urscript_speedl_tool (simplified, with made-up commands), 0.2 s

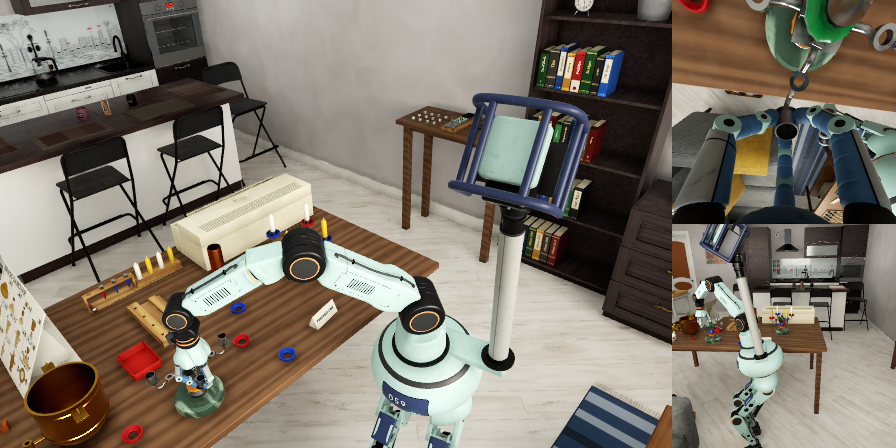R -433 1050 931, 0 100 0, 92 0 40, 20, tips 0 -14 145, 16 11 146, -16 11 146. Base. Camera 1230, -3 52 85, 100 6 0

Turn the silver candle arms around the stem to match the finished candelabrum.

speedl(in_tool([0.003, -0.015, 0.000, -0.02, 0.03, 0.03]), a=5)
rq_move(246)
set_thumb([0.000, 0.000, 0.000])
set_index([0.000, 0.000, 0.000])
set_middle([0.000, 0.000, 0.000])
set_base([0.000, 0.000, 0.00])
